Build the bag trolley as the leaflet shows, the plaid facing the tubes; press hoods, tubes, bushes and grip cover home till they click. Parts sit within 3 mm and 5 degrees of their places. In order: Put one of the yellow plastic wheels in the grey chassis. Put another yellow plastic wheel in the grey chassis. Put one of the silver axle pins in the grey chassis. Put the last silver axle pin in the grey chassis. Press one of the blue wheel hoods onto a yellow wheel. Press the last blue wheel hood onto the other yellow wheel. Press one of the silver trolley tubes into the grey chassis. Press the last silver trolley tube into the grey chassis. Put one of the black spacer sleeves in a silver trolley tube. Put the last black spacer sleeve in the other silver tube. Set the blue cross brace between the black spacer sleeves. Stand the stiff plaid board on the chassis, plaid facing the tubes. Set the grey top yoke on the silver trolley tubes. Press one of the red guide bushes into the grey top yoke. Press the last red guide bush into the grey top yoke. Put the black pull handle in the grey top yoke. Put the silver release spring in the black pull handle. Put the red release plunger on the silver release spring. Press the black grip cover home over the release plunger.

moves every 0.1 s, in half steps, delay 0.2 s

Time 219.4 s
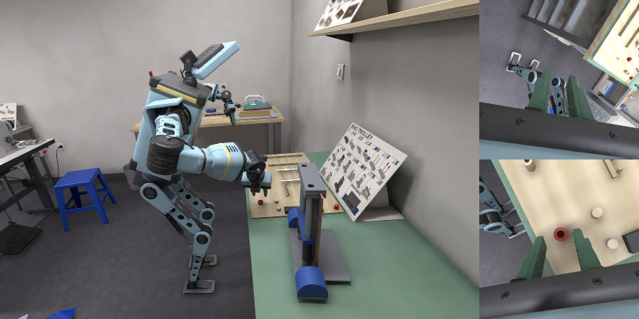C524 R510641473511588545597500476038e440565416 L481619676520582447529443423023e397549702

hold
hold
R501500502
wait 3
R501510502
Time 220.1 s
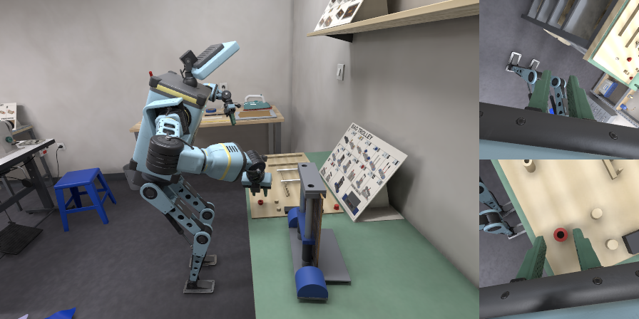C524 R510641473511588545597500476038e440565416 L481619676520582447529443423023e397549702

R502522506
R503534512501500502500e527498504
R504542514
R504536510
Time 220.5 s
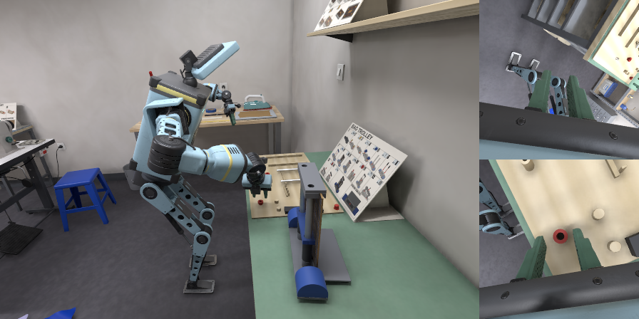C524 R510644474511588546597500476038e441565416 L481619676520582447529443423023e397549702

R499528506
R500512504
hold
hold
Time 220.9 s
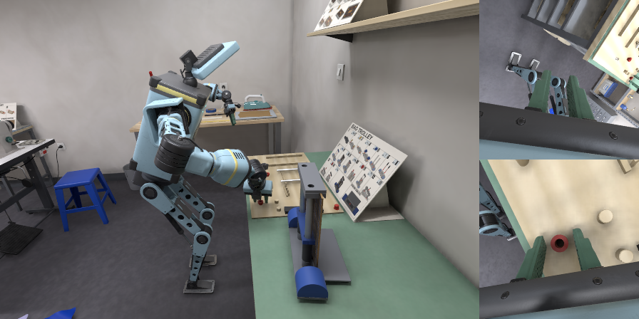C524 R510651476510588546597501476038e446566417 L481619676520582447529443423023e397549702

R500500500500500500461
hold
hold
hold
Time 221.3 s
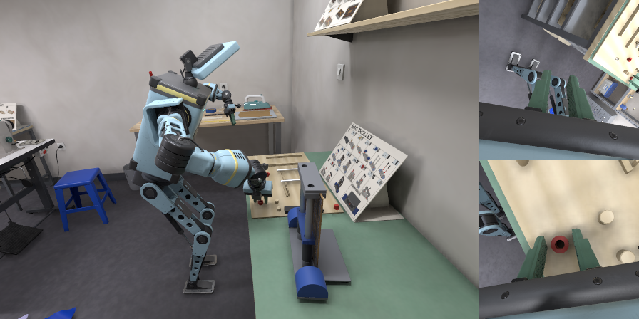C524 R510651476510588546597501476029e447566417 L481619676520582447529443423023e397549702

hold
hold
R501486497
R503470493498502501500
R510454479497506502500
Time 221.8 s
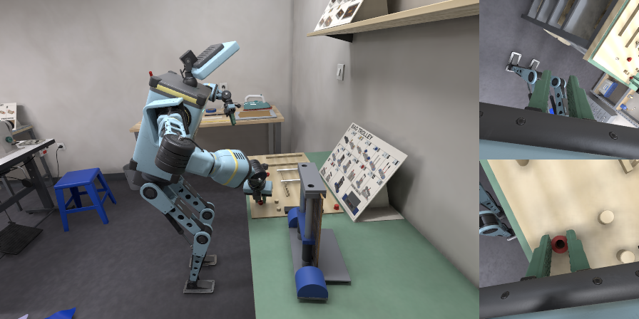C524 R510651476510588546597501476022e447566417 L481619676520582447529443423023e397549702

R517442460495510503500
R526424443493514504500
R530410436492516505500
R530404436492516505500
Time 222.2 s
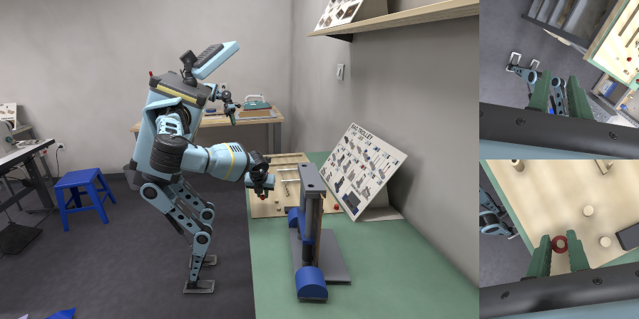C524 R513640470512590543596501471022e443564416 L481619676520582447529443423023e397549702

R529402434490518504500
R527402435490518504500
R528400437492516505500
R528398437492516505500
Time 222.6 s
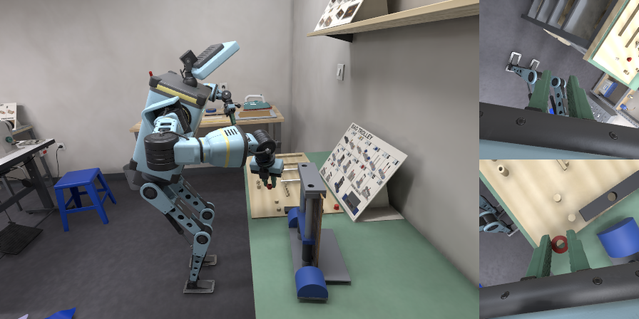C524 R520619455514593535591502459022e439562415 L481619676520582447529443423023e397549702

R528400437492516505500e527472509
R527402435492516505500e531466508 Le500504500
R529406434489518505500e536462512
R532410427489520505500
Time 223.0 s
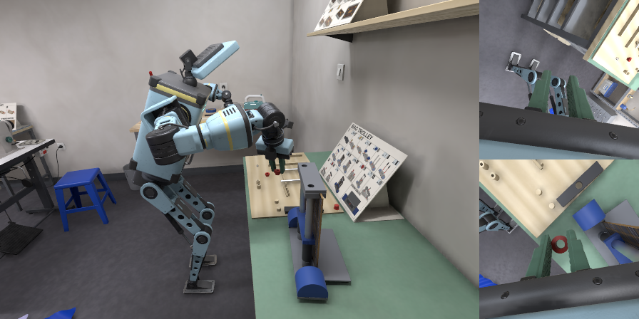C524 R526596441514595528585503448022e443558416 L481619676520582447529443423023e397549702

R535420425489520505500
R538446429490518506500
R537470436489516505500
R529490453490514504500
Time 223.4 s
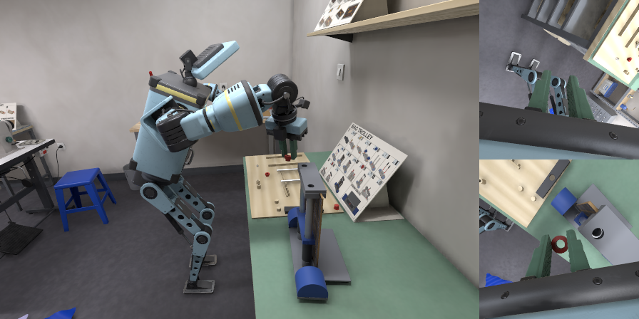C524 R533578425513597519576502436022e452550419 L481619676520582447529443423023e397550702

R519502471494510502500
R509504485
hold
hold
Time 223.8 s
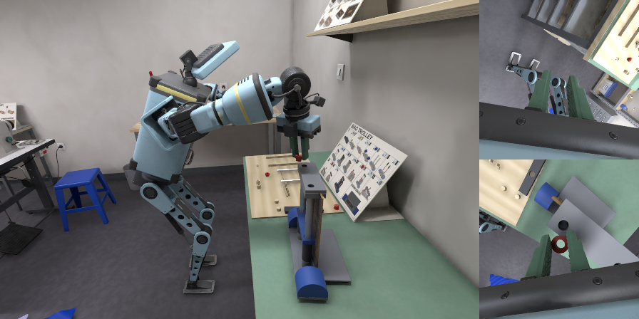C524 R538576416512598513570501429022e460546424 L481619676520582447529443423023e397550702

hold
R513506506
R524512511
R524518511
R517520508
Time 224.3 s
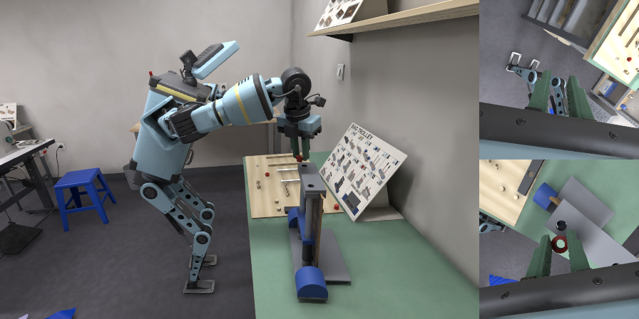C524 R539576416513598513570500429022e461545424 L481619676520582447529443423023e397550702

R509516506
R502512503
R501508502
R503504501
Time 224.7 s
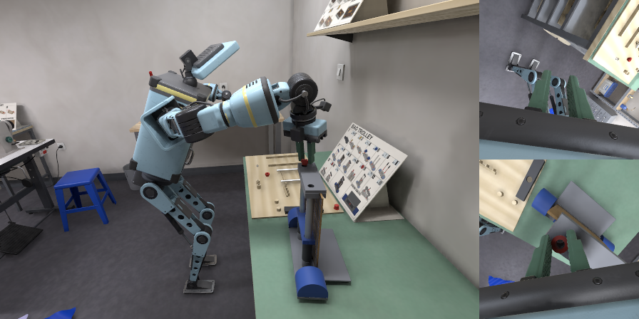C524 R543580418512598513571500429022e464546425 L481619676520582447529443423023e397550702

R504502502
R503502505
R503502505503500498500
R504502502506500494500e491496496
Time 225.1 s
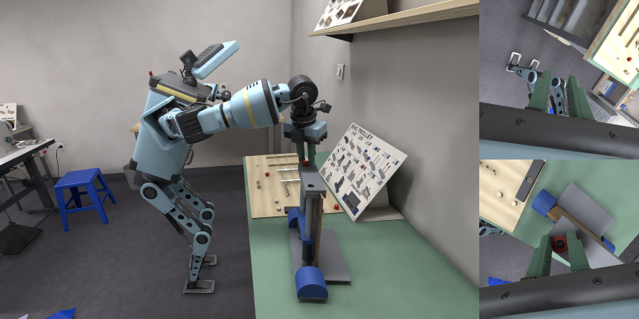C524 R543581419513598513570500429022e464546425 L481619676520582447529443423023e397550702

R502502499513500487500
R500500500520500480500
R498500497525500477500
R498500497524500478500
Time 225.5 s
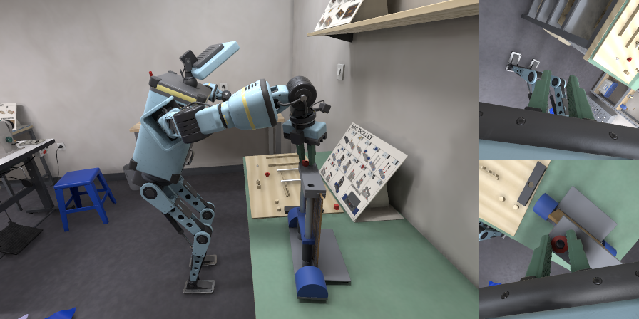C524 R544582419517597517570500429022e462547424 L481619676520582447529443423023e397550702

R498502497515500483500
R498502497508500490500
R499506498
R499508498
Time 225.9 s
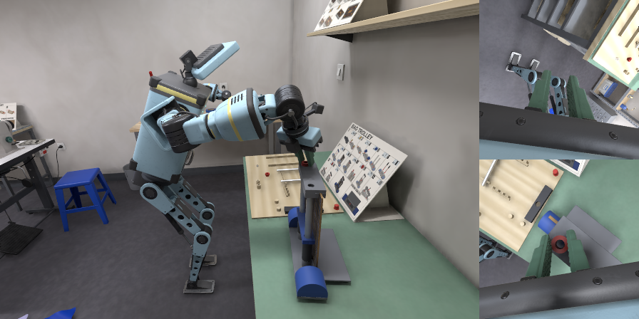C524 R543582419532589532570500429022e454551420 L481619676520582447529443423023e397550702

R499512498
R499514498
hold
hold
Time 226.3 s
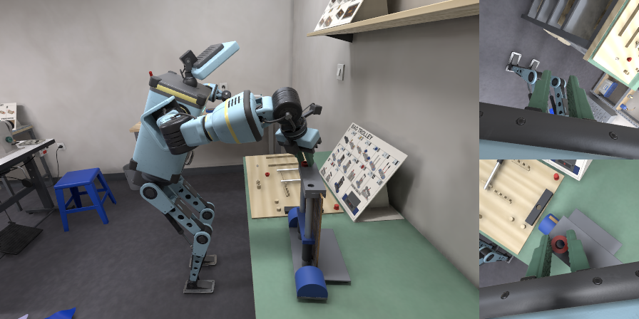C524 R543582419534588534570500429022e453552420 L481619676520582447529443423023e397550702

R501510497
R501504497
R499500498
R499496498
R499494498
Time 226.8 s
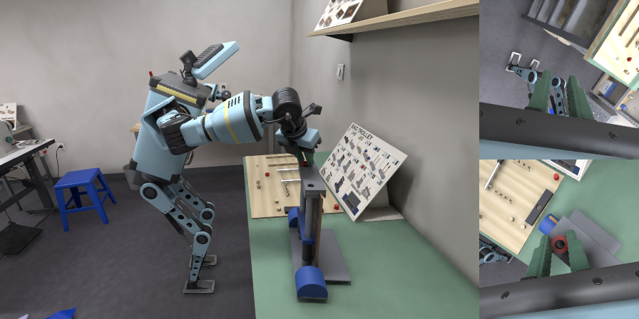C524 R543582419534588534570500429022e453552420 L481619676520582447529443423023e397550702

hold
hold
hold
R500504500
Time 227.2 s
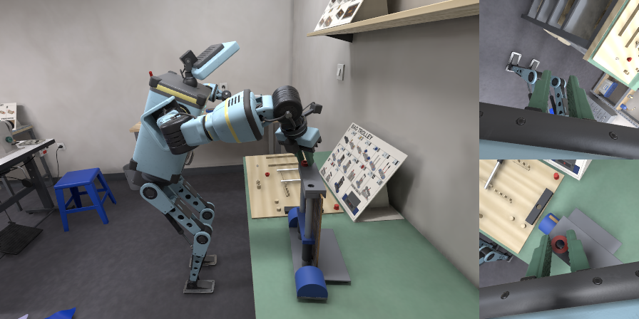C524 R543581418533588533570500429022e453552420 L481619676520582447529443423023e397550702

R500508500500500500515
hold
hold
hold
hold
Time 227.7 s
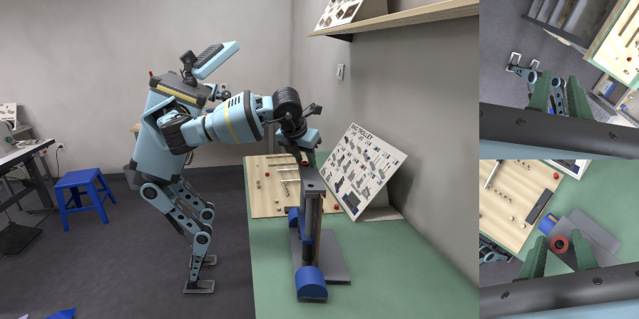C524 R543582418533588533570500429037e453552420 L481619676520582447529443423023e397550702

hold
R500498500
R500496500
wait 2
R500498500500500500463
hold
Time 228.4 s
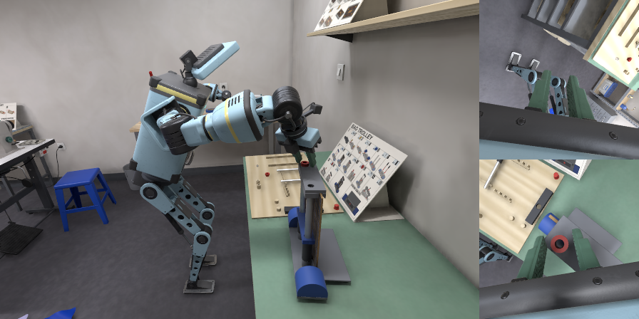C524 R543581418533588533570500429037e453552420 L481619676520582447529443423023e397550702

hold
hold
R500502500
R500504500
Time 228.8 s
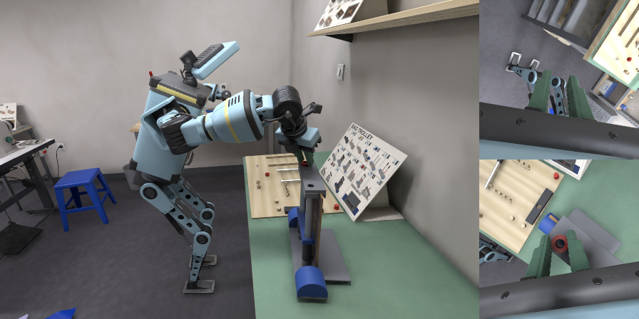C524 R543581418533588533570500429022e453552420 L481619676520582447529443423023e397550702

R500508500
R500512500
R502514499
hold
hold
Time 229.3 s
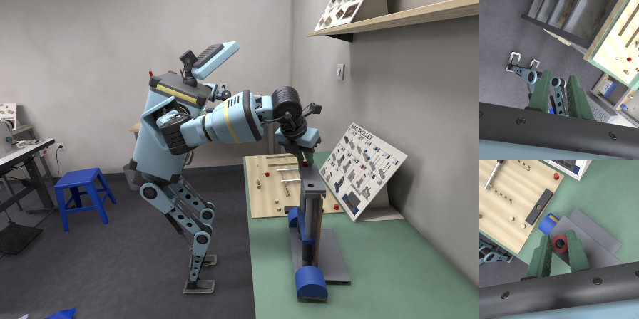C524 R543581418534588534570500429022e453552420 L481619676520582447529443423023e397550702

R502508499
R502504499
R502498499
R500494500
R500494500
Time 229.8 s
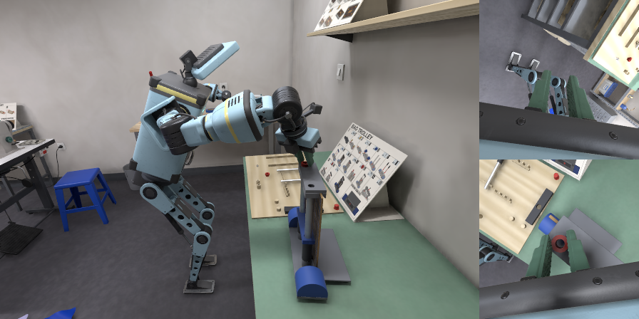C524 R543581418533588534570501429022e453552420 L481619676520582447529443423023e397550702

R500496500
hold
hold
R500504500
R500508500500500500515
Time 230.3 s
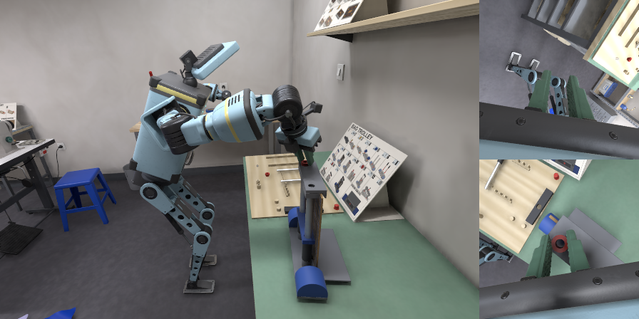C524 R543581418533588533570501429021e453552420 L481619676520582447529443423023e397550702

hold
hold
hold
hold
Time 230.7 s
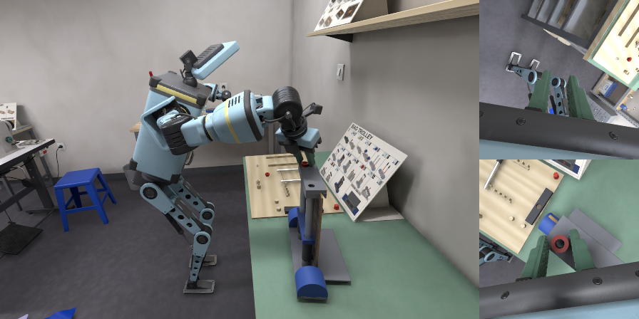C524 R543582418533588533570501429036e453552420 L481619676520582447529443423023e397550702

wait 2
R495490496
R490478495500498500500
R482470505502494499500
R473468522502490499500
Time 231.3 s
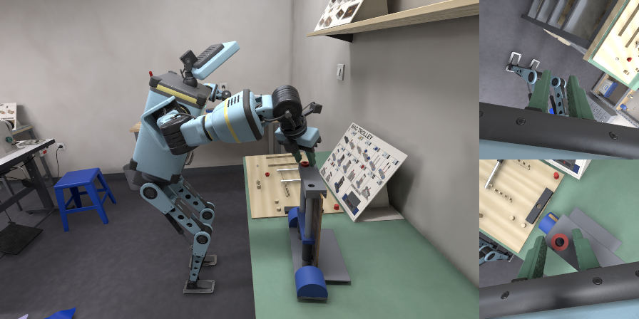C524 R542580418533588534570501429036e453552420 L481619676520582447529443423023e397550702

R467478552503482498500
R462492579506476498500
R468514594507474500500
R476534600506474498503
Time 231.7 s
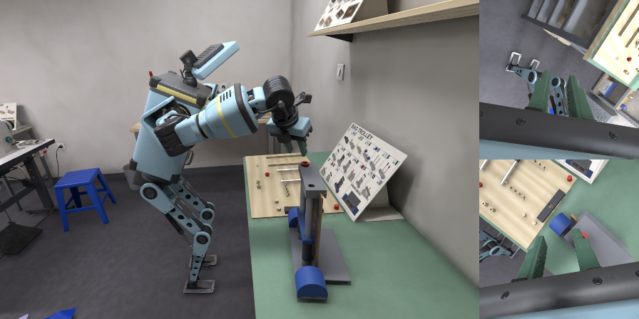C524 R536575426531587539577501437036e450552418 L481619676520582447529443423023e397550702

R483548603506474498500
R487556603506476498500e494508499
R491562598506478498500e504506502
R494566599507478500500e512506504
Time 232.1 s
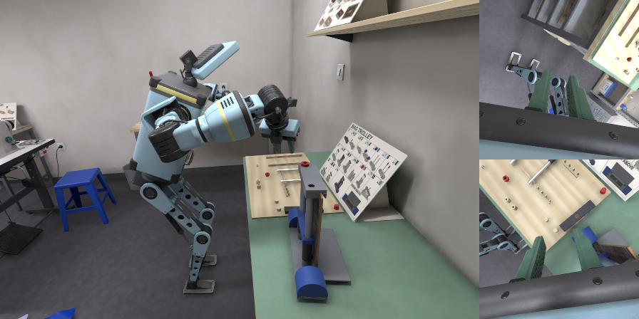C524 R531582448523585547588502453039e445556417 L481619676520582447529443423023e397550702

R496570598507478500500e521506503
R496570598506478498500e525504506
R495570596506480498500e533504510
R496570598506480498500e542504514
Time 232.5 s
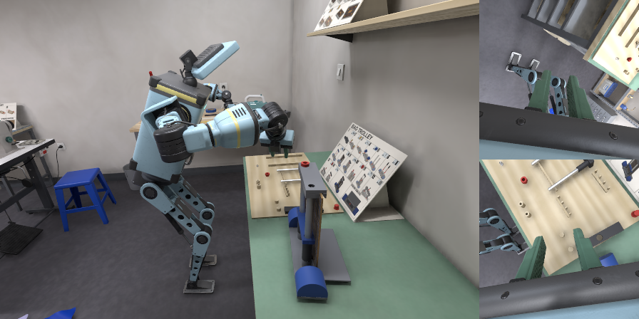C524 R530597469515583554595503468039e448557417 L481619676520582447529443423023e397550702

R497570596505480497500
R495570596506480498500
R493568597506478498500
R493564597506478498500
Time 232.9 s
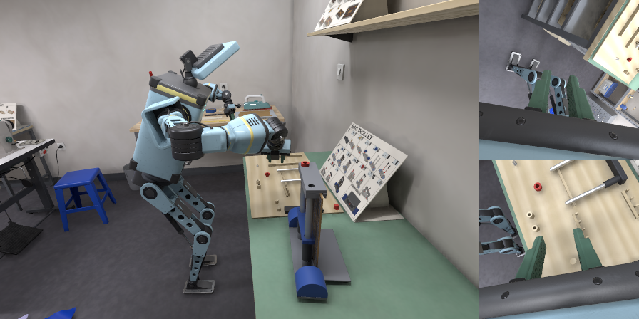C524 R529612490508580559598503483039e457558420 L481619676520582447529443423023e397550702

R493562597505478497500e564514537
R490562596505478497500e566516544
R489558597506478498500e567522550
R485556595506478498500
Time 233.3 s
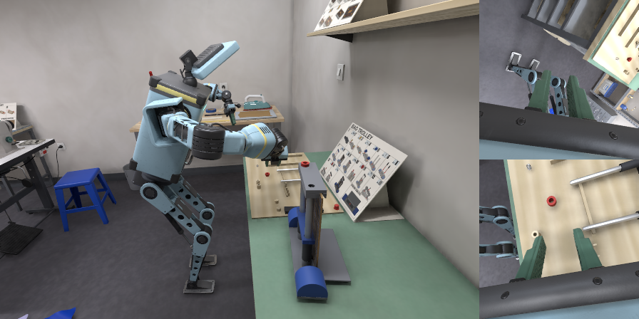C524 R527626511498578563600502500039e471562427 L481619676520582447529443423023e397550702

R488546581505482497500
R491536567503486498500
R492526548503490501500
R495516529502492499500
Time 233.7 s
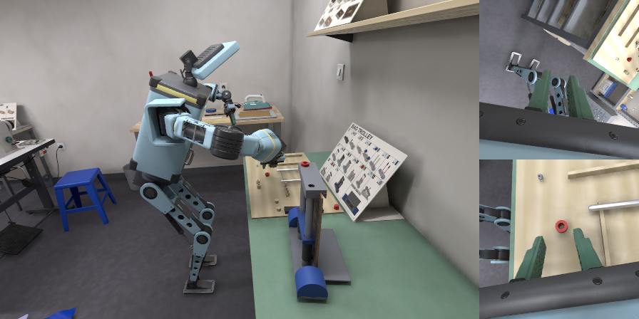C524 R525637531489575565599501515039e484568438 L481619676520582447529443423023e397550702

R499506513
hold
R500500500
hold
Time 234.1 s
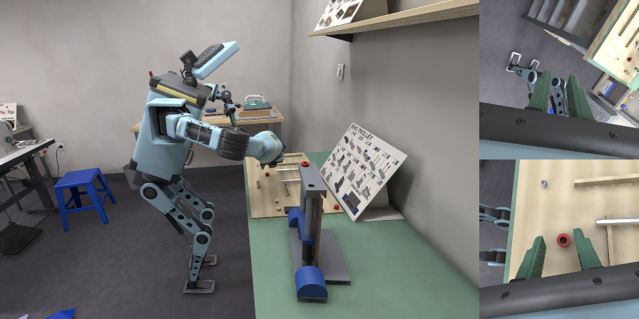C524 R524640536487574565598500520039e489571443 L481619676520582447529443423023e397550702

hold
hold
hold
R501500497
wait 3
R500510504
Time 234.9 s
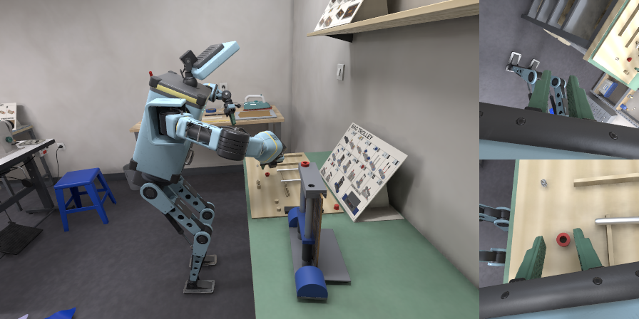C524 R524640536487574565598500520039e488571443 L481619676520582447529443423023e397550702

R498522508501500502500
R499536513
R501542516
R500536514
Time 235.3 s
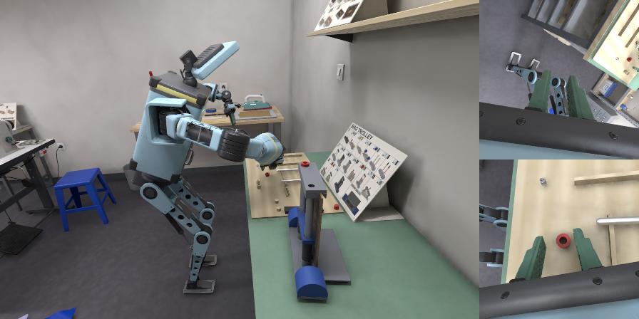C524 R524643537486574566598501520039e489572444 L481619676520582447529443423023e397550702

R500524507
R499512503
hold
hold
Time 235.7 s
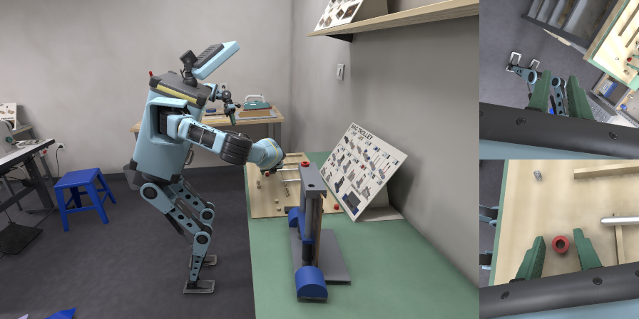C524 R524650540486574566598501520039e491577447 L481619676520582447529443423023e397550702

R500500500500500500460
hold
hold
hold
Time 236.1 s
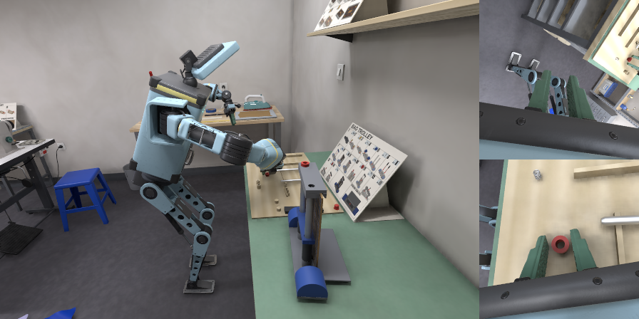C524 R524650540486574566598501520024e491577447 L481619676520582447529443423023e397550702

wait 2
R499488498e502486499
R500476493500502500500
R506466472498508501500
R507464448497514502500
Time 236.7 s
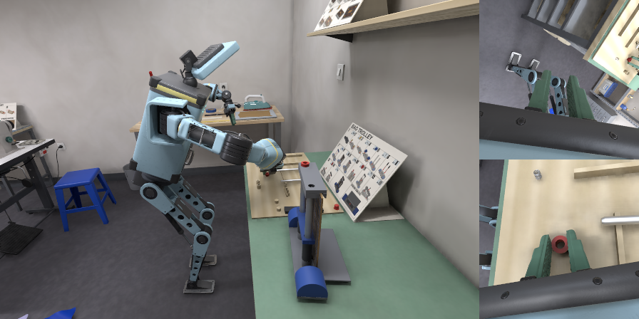C524 R524649540486574566598501520022e491576447 L481619676520582447529443423023e397550702

R511454424495522503500
R511448413495526503500
R514442406495526503500e440458443
R512440407493524504500
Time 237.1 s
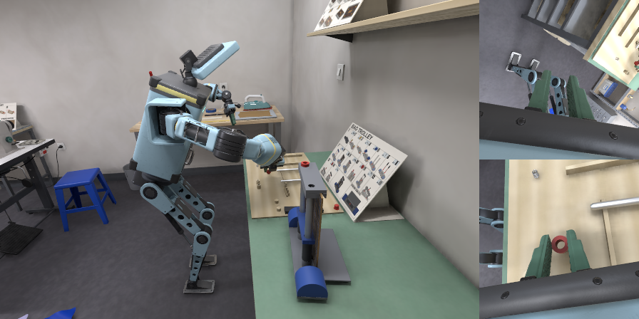C524 R525641529492575565600502509022e484570439 L481619676520582447529443423023e397550702

R512438407493526504500
R512436407495526503500
R510434408495524503500
R510434408495524503500
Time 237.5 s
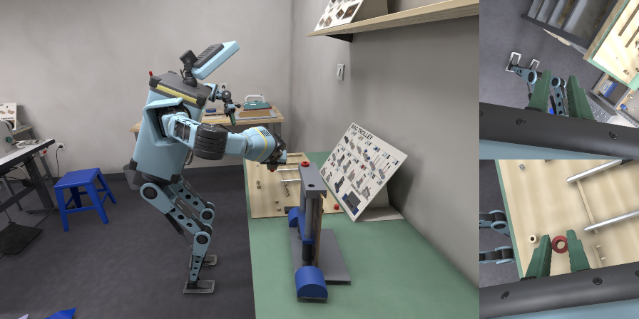C524 R528628509503578562599505489022e470562427 L481619676520582446529443423023e397550702

R512432407495526503500
R510432408493526504500
R509430409493526504500
R509432409495524503500
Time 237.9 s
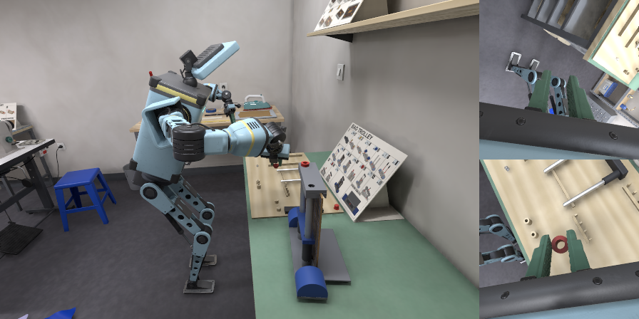C524 R530613488513581558595506470022e456559420 L481619676520582447529443423023e397550702

R509432406495524503500
R507434408493526504500
R509436406492526503500e482490497
R509438406494526502500e487488499
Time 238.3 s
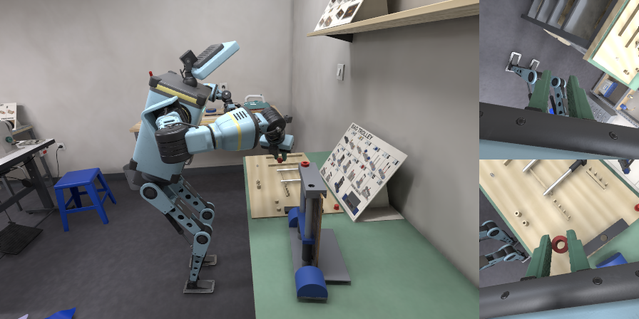C524 R532598468521583551587507452022e447558417 L481619676520582447529443423023e397550702

R510440404495526503500e494488502
R510446401493528504500e502486503
R510450401492528503500
R513454397492528503500
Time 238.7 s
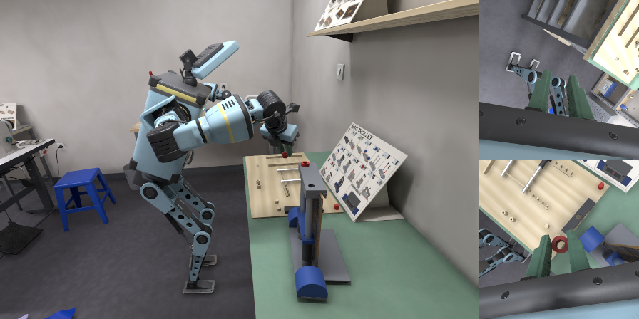C524 R534584447529586542576506435022e444556417 L481619676520582447529443423023e397550702

R514462396493528504500
R518474394493530504500
R521486392492532503500
R523500398492530503500
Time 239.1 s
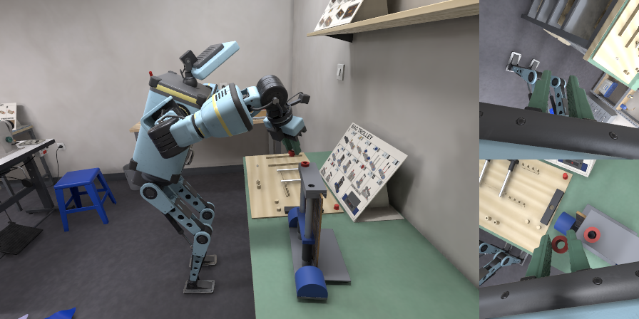C524 R536574424534589531560505420022e446552418 L481619676520582447529443423023e397550702

R522510408492526503500e529480515
R519516426492522503500
R515512450494516502500
R511512469496510500500
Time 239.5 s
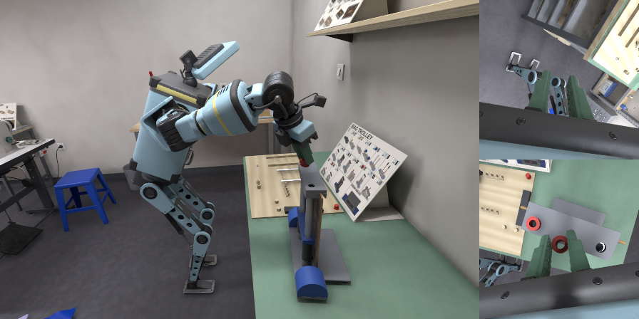C524 R540574402537591520541503409022e453549420 L481619676520582447529443423023e397550702

R506506484
hold
hold
hold
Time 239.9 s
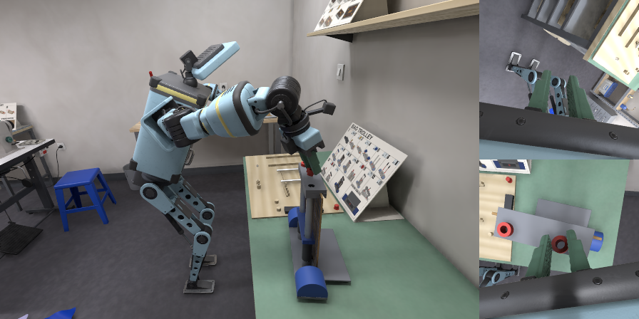C524 R542576394538591514533500406022e456547422 L481619676520582447529443423023e397550702

hold
R498506485
R494510473
R494516473499502503500
R498518478
